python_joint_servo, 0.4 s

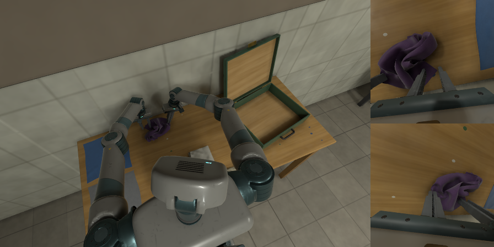R joints 68 19 -88 53 92 -64 25, 742 -111 21, 0 30 -95, -8 95 30, 3. L joints 70 -1 -90 30 79 -73 27, 763 50 13, 0 0 -100, 10 100 0, 40. Torso joints 807. Base. Camera -27 19 1168, 51 -17 -84, -37 -93 -4
right.servo_j([1.194, 0.337, -1.530, 0.932, 1.603, -1.120, 0.443])
right.gripper.move(0.003)
left.servo_j([1.225, -0.021, -1.564, 0.524, 1.382, -1.276, 0.473])
left.gripper.move(0.040)
torso.move(0.807)
base.move(0.000, 0.000, 0.000)

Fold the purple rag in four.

right.servo_j([1.194, 0.335, -1.530, 0.927, 1.604, -1.120, 0.440])
left.servo_j([1.221, -0.033, -1.562, 0.505, 1.382, -1.273, 0.464])
left.gripper.move(0.035)
